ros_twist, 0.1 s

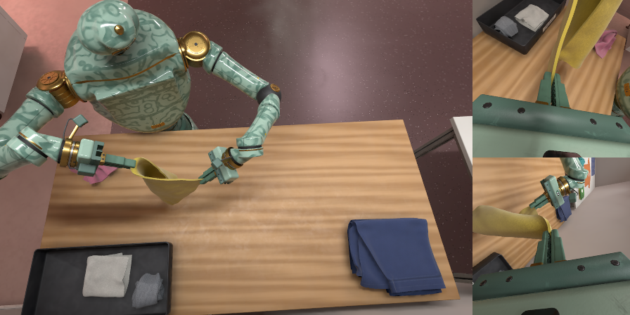R 478 -50 452, 30 79 -54, 19 51 84, 3. L 523 113 260, 3 -78 -63, -100 -3 0, 4. Base. Camera 798 130 1108, -34 13 -93, 35 94 0

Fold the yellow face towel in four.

right_twist: {linear: {x: -0.012, y: 0.015, z: -0.019}, angular: {x: 0.02, y: -0.01, z: 0.50}}
right_gripper: {position: 0.000}
left_twist: {linear: {x: -0.040, y: 0.103, z: 0.061}, angular: {x: 0.38, y: 0.01, z: -0.11}}
left_gripper: {position: 0.006}
cmd_vel: {linear: {x: 0.000, y: 0.000}, angular: {z: 0.00}}
